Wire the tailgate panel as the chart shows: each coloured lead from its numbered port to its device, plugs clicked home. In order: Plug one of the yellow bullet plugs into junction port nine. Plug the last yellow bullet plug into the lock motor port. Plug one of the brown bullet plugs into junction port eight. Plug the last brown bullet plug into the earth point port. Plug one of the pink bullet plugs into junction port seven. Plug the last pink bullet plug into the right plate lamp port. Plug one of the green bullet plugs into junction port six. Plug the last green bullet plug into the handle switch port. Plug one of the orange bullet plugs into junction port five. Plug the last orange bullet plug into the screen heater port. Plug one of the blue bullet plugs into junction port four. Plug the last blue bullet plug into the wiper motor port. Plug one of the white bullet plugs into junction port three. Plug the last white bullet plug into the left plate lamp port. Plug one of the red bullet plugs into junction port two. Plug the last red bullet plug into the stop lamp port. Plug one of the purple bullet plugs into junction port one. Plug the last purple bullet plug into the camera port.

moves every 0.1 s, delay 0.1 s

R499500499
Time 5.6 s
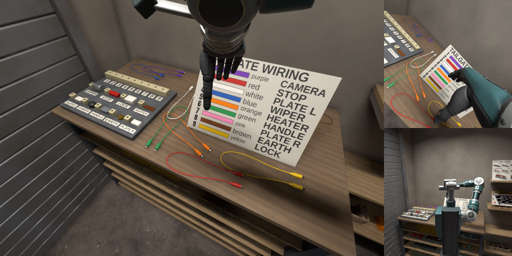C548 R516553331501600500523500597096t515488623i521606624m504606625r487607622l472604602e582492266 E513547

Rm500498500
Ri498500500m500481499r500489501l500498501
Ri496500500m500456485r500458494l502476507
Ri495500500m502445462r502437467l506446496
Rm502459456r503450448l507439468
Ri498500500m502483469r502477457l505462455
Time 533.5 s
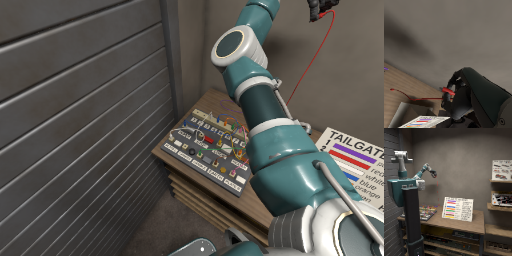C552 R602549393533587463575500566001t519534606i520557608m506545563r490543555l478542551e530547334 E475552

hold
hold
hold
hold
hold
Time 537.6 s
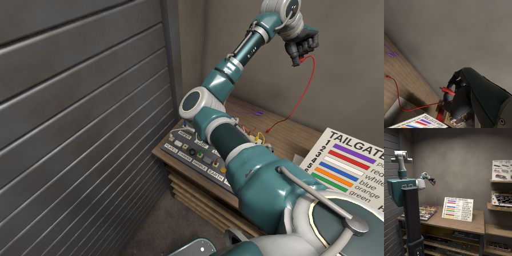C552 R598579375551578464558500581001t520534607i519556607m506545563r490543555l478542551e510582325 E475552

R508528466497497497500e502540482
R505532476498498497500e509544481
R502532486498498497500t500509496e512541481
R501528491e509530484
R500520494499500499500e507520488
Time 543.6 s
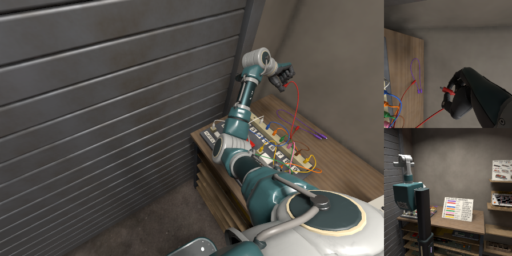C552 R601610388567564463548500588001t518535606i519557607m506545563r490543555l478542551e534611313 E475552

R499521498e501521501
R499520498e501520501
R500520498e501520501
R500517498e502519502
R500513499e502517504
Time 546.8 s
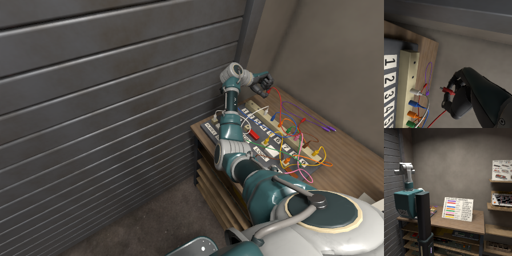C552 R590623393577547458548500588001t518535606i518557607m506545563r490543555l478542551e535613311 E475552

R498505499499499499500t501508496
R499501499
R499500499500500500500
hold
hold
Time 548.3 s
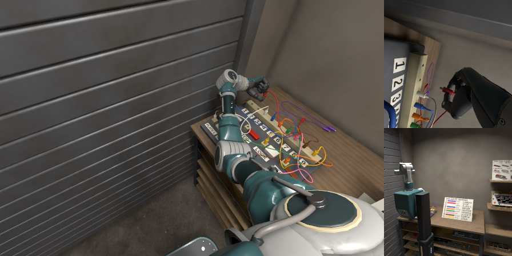C552 R589629393580542457548499588001t518535606i518557607m506545563r490543555l478542551e536614310 E475552

R499523499498500491500
R499522499499500491500
R499517499
R499512498
R499508498500500500500
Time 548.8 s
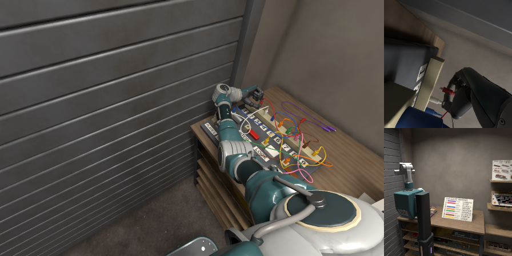C552 R589639393585530456547495588001t518535606i518557607m506545563r490543555l478542551e537614311 E475552

R500508498
R500507499
R500506498
R499505498t501509496
Rt502511495i502490495
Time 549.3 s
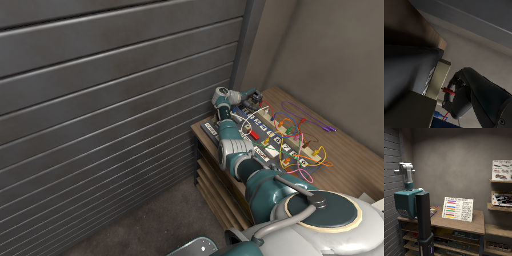C552 R589642394585530456547494588001t517535606i518557607m506545563r490543555l478542551e538613312 E475552

Rt502512494i502488494
Rt503514492i503487492
Rt503516491i503485491
R500502497500500502500t503517490i503484490
R500503497500500503500
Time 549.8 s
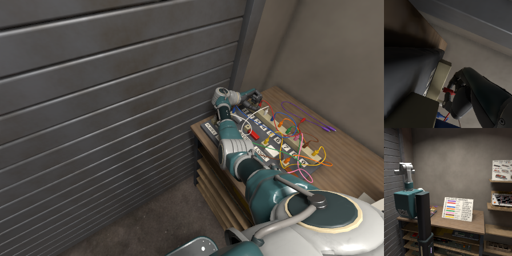C552 R589643394585530456547494588000t517536606i519557607m506545563r490543555l478542551e538613312 E475552

R500505497500500503500i503484490
R499506497
R499508497500500501500
R499509497
R499510496
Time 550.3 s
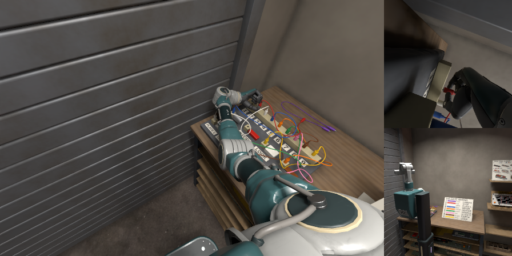C552 R590644395584533457548495588000t515536605i519557607m506545563r490543555l478542551e538612313 E475552

R499510496
Rt506516491
hold
hold
R499507497501500497500
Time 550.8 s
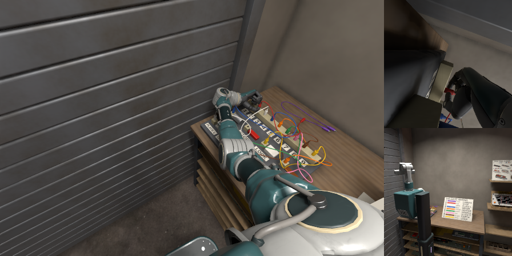C552 R590645395584534457548494588000t516536605i519557607m506545563r490543555l478542551e538612313 E475552

R499508497504500495500
R499508497503500496500
R499509497t504516491
hold
hold
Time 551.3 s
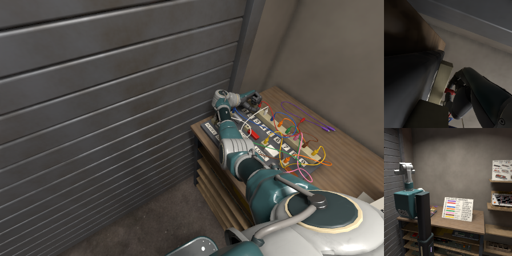C552 R590645395585532458548489587000t515536605i519557607m506545563r490543555l478542551e539612314 E475552

hold
R500506497500500499500t503508496i502491496
R500504497t501500500i500499500
R500501498t500499500i500501500
R500499498t500499500i499502500
R500497498500500499500t501498501i500502500
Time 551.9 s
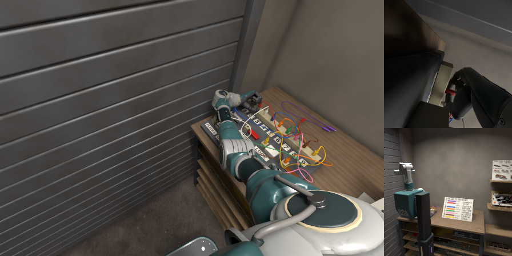C552 R589645395585533458548489587002t514534606i519558608m506545563r490543555l478542551e538613312 E475552

R499495498t501497500i500502500
R499492498t502494500i499506500m500499504r500499504l501498502
R498488498t502493500m500498507l500499502
R496481499t502497500m500498507r500498507l500499504
R495472500500501501500m500500506r500499504l500499503
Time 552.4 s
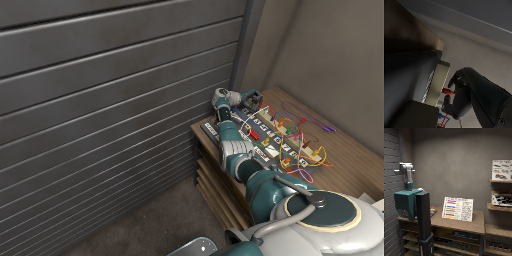C552 R589642394585532458548488587012t516527606i518564608m506543568r490542559l478541553e538614311 E475552

R499459501501503505500i500501500m500501505l501497504
R505449500502507510500r500500502l501498503
R514443497504512517500l501500504
R522443495507517522500r500500502l501500502
R528457493511520522500r500500502l500500501
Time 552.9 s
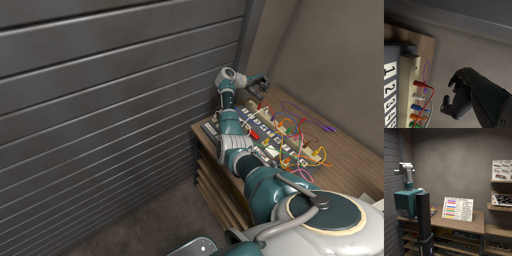C552 R591619394572548450560495580012t517528606i518566608m506544574r490541564l479539559e537604319 E475552

R532473492515522520500l500500501
R534488491517524517500
R535493490519525514500
R534496489520524512500
R533496488521524510500e518483507
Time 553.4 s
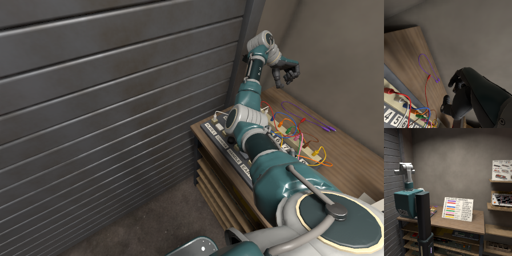C552 R608610390525583450589500545012t517528606i518566608m506544574r490541566l479539560e546590327 E475552

R534496488522524508500
R533497487523524506500
R533498487523525504500
R532500486523525502500
R531508486523524499500
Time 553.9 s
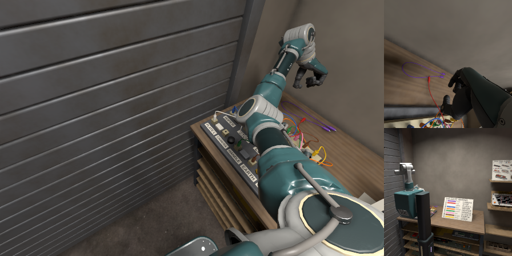C552 R623610386501598479600500506012t517528606i518566608m506544574r490541566l479539560e553587328 E475552

R528520486523524498500
R522538486521522496500
R517553486519519495500
R513559486516517495500
R511556487515516495500
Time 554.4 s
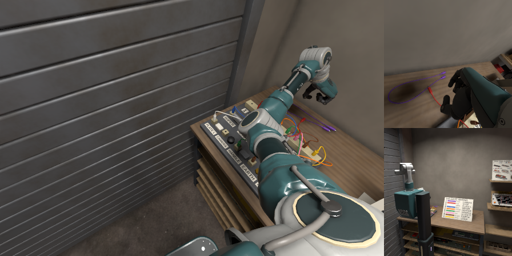C552 R636628381506599516595500468012t517528606i518566608m506544574r490541566l479539560e553601320 E475552

R510548489512514494500
R507541491510511494500
R506530493508508496500
R503523495506506497500
R502513496503504498500
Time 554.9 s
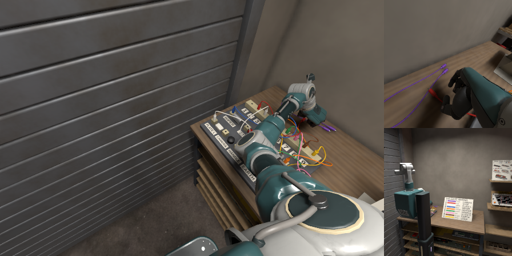C552 R641650378518593532587500450012t517528606i518566608m506544574r490541566l479539560e553610313 E475552

R501507497501502499500
R501502498501501499500
R500500498
hold
hold
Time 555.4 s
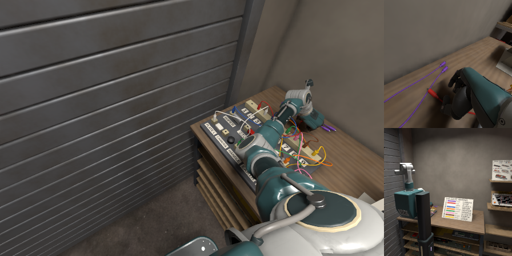C552 R641653377521592533585500447012t517528606i518566608m506544574r490541566l479539560e553611312 E475552

R500501502501501500500
R501504506502501499500
R502506511504502498500
R503508513505502497500
R504509513505503497500
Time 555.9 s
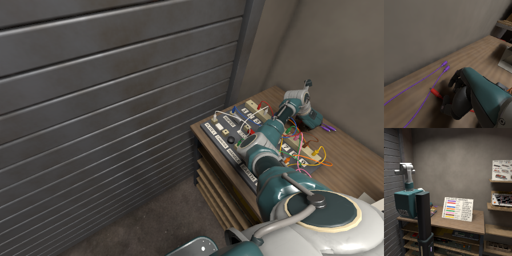C552 R642655381524590536584500445012t517528606i518566608m506544574r490541566l479539560e556609313 E475552

R503511512505502497500
R503510508505501497500
R502510504504501497500
R501508501503500498500
R500506500502500499500
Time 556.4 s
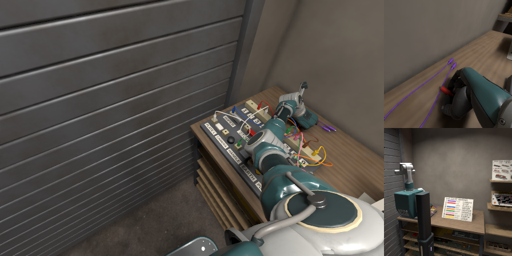C552 R644661387530586542582500443012t517528606i518566608m506544574r490541566l479539560e560607313 E475552

hold
R499500499501500500500
Rr500499501
hold
hold
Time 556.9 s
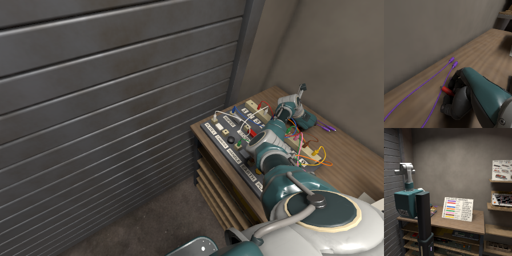C552 R645662387530585543582500443012t517528606i518566607m506544574r490540566l479539560e561608313 E475552

R499500498r499500500
Rt500505501i500496501
hold
R499500499i500495500
Rt500502500i500495500
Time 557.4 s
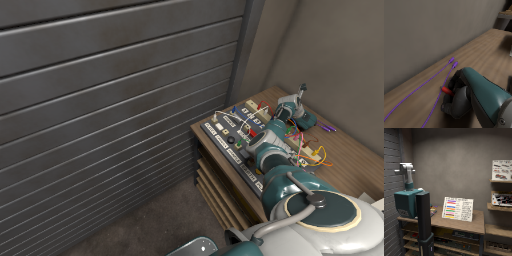C552 R645662387530585544582500443006t517532607i518562608m506544574r490540566l479539560e561607313 E475552

Ri500495500
Rt500502500i500495500
Rt501504497i501494497m500500499r500501499l500500499
Rt502512494i503488493m500500497r501500497l501500497
Rt502518490i503483489
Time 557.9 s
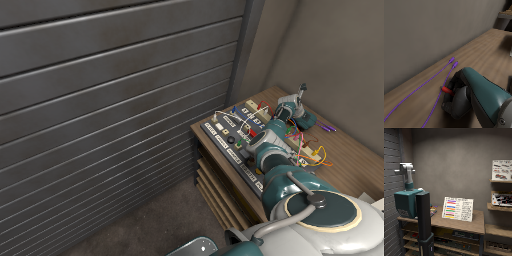C552 R645662387530585544582500443002t517534606i518558608m506544573r490540566l479539559e561607313 E475552

Ri503484490m500500497r500500497l501500497
Ri501484490m500500497r500500497l501500497
Rm500500497r500500497
R499500498m500500497r500500497l500500498
Rm500500497r500500497l500500498
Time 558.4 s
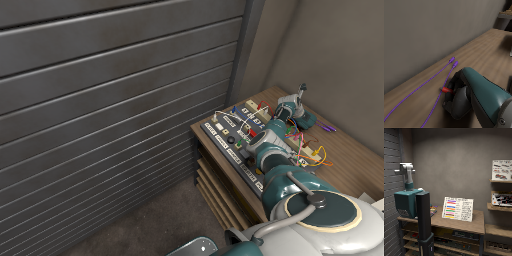C552 R645662387530585544582500443000t516536605i518557607m506544568r490540561l479539555e561607313 E475552

hold
Rt503516491i503483490m500500497r500501497l500501498
hold
hold
R499489498499499500500i503483489m500501498r499501499l500501499
R498477497498498501500
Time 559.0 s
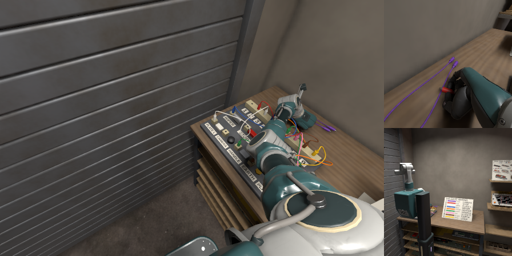C552 R645662387530585543582500443000t516536605i520557608m506544564r490541557l479540552e560608313 E475552

R496462495497497502500t503515492i502484490m500501499r500501499l500501499
R494452494495496503500t503511495i503488494m500501499r500501499l500501499e486493509
R493442494493493504500t502507497i501491496e487487513
R492437493490489505500t502509495i499489494r500502499e491482516
R489435493487485506500t503512494i497489493
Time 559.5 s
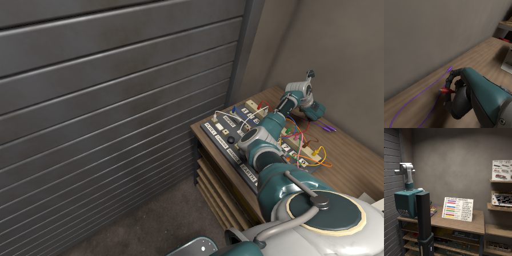C552 R642639385522590538587500451001t516535606i521557609m506546562r490542556l478542551e553604318 E475552

R486436494484481507500t503514493i502487492m500500501
R485441495481478506500t503515491i503485490
R484448495480477505500t504517490i504484489
R483453496479477504500i503483488
R482456497479476502500
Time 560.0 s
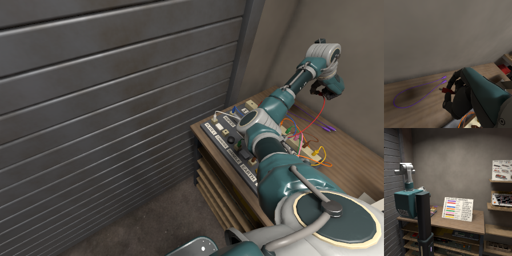C552 R634610382503599512599499484001t516535606i519557608m506546563r490543555l478542550e553592325 E475552

R481460497479476500500t503516491i503485490
R479464495480476499500t503514492i503486491
R476469494480477497500t502511494i502488493
R472475494480477495500t502508496i501491495m500500499
R468483494480476494500t502509496
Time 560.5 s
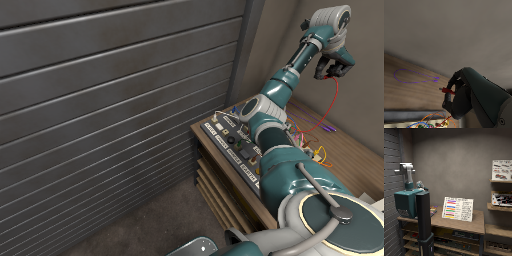C552 R623591379507597476597499525001t516535606i523556608m506546563r490543555l478542550e551587328 E475552

R465490492481476492500
R462498490482476490500
R458504489483476489500t502508496m500500501
R455511488484477488500t502510495i502490494
R454515487486477487500t502512494i502488493
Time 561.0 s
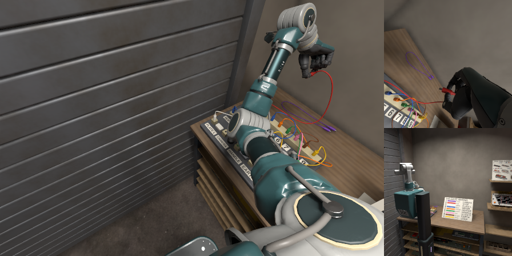C552 R605589375537582456577499564001t517535606i518556608m506546562r490543555l478542550e541602321 E475552

R455516487487478487500t502514493i503487492
R458514488489480487500t502515491i501485490
R464512489491483488500t504517490
R470511490494485489500t505518489i502484489
R478509492496489492500
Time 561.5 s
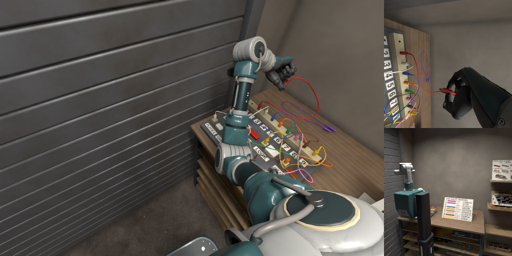C552 R586596370569561461549500587001t515535606i519556608m506546563r490543555l478542550e534619305 E475552

R483506494497492494500t504514492i502487492
R490503496498495496500t503509495i501492495m500500499
R494502497499497498500t503508496i501492496
hold
hold
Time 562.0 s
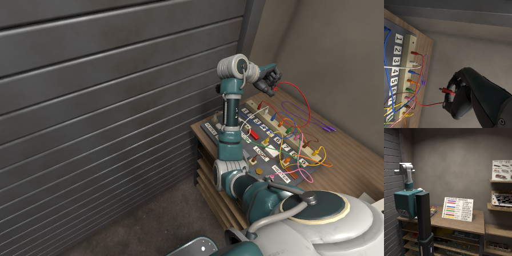C552 R580598368578553467539500592001t516535606i519556608m506546562r490543555l478542550e534623300 E475552

hold
hold
hold
hold
R499507498499500499500
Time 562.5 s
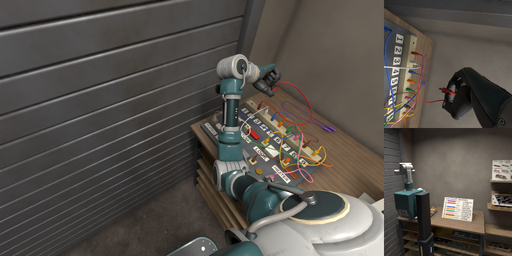C552 R580598368578553467539500592001t516535606i519556608m506546562r490543555l478542550e534623300 E475552

R499515497499499498500
R499525497499498497500e515512482
R500531496499498496500e523513479
R501537496499498496500e529513477
R500538496499497497500e524512478
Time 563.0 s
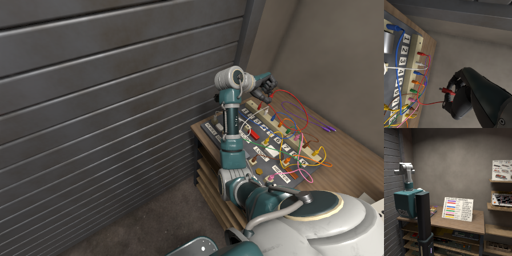C552 R580612367582548468536500593001t516535606i519556608m506546562r490543555l478542550e541629291 E475552

R499535496499497497500e515510480
R499530496499498497500
R499523497499499498500
R500516497499499499500
R500509498500499499500
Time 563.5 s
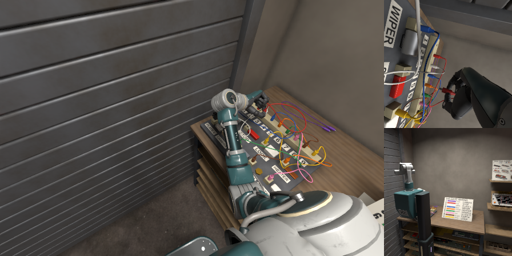C552 R580626366585544470533500594001t516535606i519556608m506546562r490543555l478542550e546632283 E475552

R500505498
hold
hold
hold
R496504499501500499500e504499500
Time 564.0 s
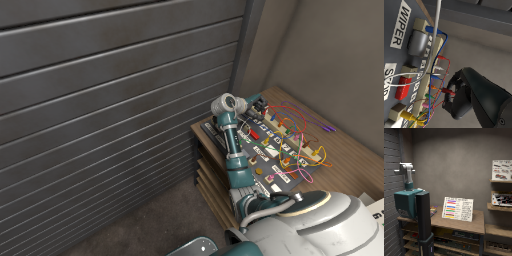C552 R580627366585544471533500595001t516535606i519556608m506546562r490543555l478542550e546633282 E475552

R492509500e507499500
R489513501501500498500e509499500
R488514501502500497500t500509496m500500501e504500500
R487516501502500497500
R486516501502500498500t502509496i501491495
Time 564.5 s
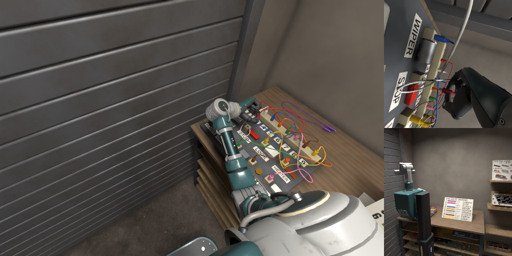C552 R575634367587541472533496594001t515535606i519556608m506546563r490543555l478542550e548633281 E475552

R486516501502500498500
R488515501502500498500e501500501
R492513500e504499501
R498511499501500499500t503510495i502490494
R499509499t503509496i502491495
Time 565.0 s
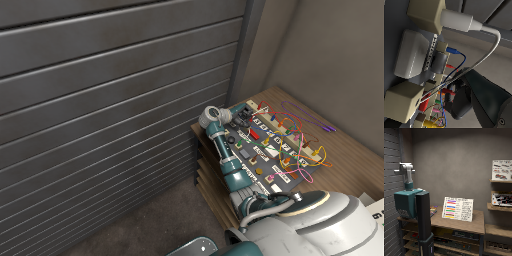C552 R571641368588539473533493594001t516535606i518556608m506546563r490543555l478542550e547633281 E475552

R499508499e506499501
R499506499t502509496e507499502
R500506498
R500505498t502510496
Rt503512494i502489493
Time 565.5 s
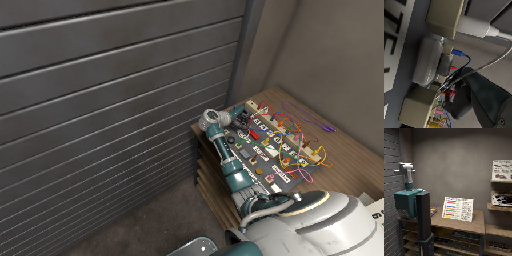C552 R571644368588539473532492594001t516535606i519556608m506546563r490543555l478542550e549633281 E475552

Rt503513494i502487492
Rt503515492i502485490
Rt503516491i501483489
Rt504518490i502482488
R499502497
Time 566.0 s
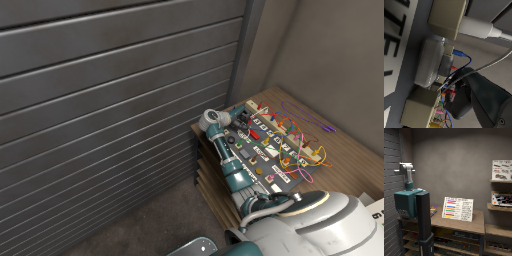C552 R571644368588539473532492594001t515535606i519557608m506546563r490543555l478542550e549633281 E475552

R500503498501500499500
R500505498
R500507498
R500509498
R500509497
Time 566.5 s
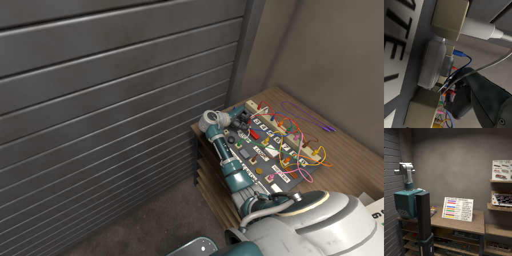C552 R571645369588539474532490594000t513536606i519557608m506546563r490543555l478542550e549633282 E475552

R500510497
hold
hold
hold
hold
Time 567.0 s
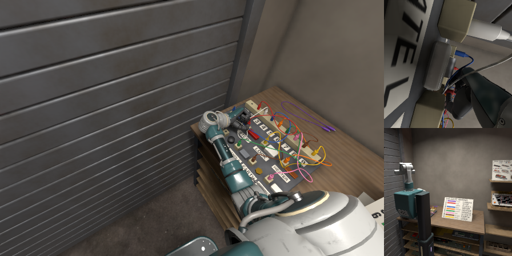C552 R571646369588539474532490594000t513536606i519557609m506546563r490543555l478542550e549633281 E475552

hold
R500504498t506516491i503483489r499500501l500500501
R499502498500500500500t506510495i502490493m500499503r499499502l501499503
R499500498t505499499i500502497m500499506r500498506
R499499499t504493502i499508499m500498509r500497508l500499505
R498498499t503492502i498509500m500499508l500499504
R498496499t501492503i498508501r500499505
